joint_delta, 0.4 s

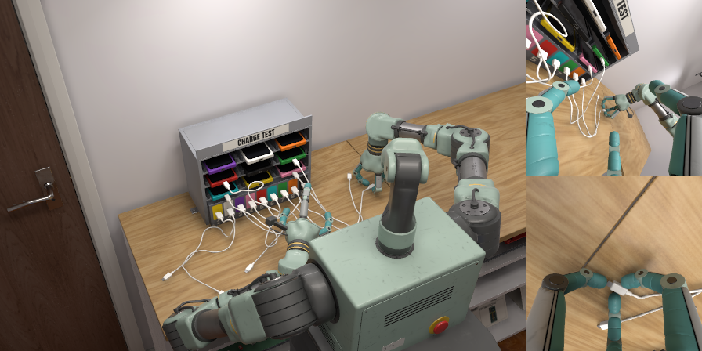R joints 76 44 -89 71 111 -94 -44, 572 -353 -1, 0 0 -100, -17 98 0, 23, tips 0 -20 132, 17 9 132, -17 10 132. L joints 39 28 -81 137 -13 -76 -90, 436 -44 170, 82 -58 -1, 1 -1 100, 110, tips 0 63 147, 54 -32 146, -54 -31 147. Torso joints 392. Base. Camera -544 495 1253, 69 -30 -66, -42 -91 -3

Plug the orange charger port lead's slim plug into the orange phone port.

R499499500497500500498488t500506500i494497500m506496500 L500500500499500500500501t500500500i500500500m500499500
